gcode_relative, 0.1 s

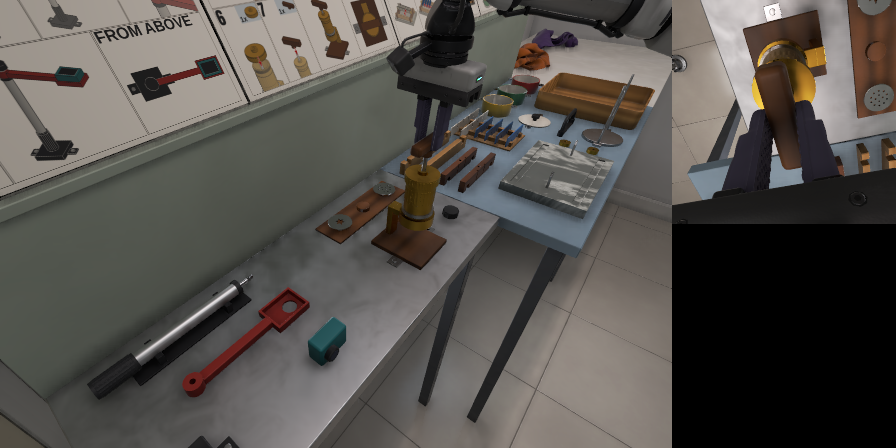R 746 -188 231, 2 0 -100, 98 -19 2, 19. Camera 600 351 501, 40 -66 -63, -86 -50 -2

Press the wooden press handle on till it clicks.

G91 G1 X0.0 Y-0.1 Z-2.7 A0.0 B0.0 C0.0 S9.0
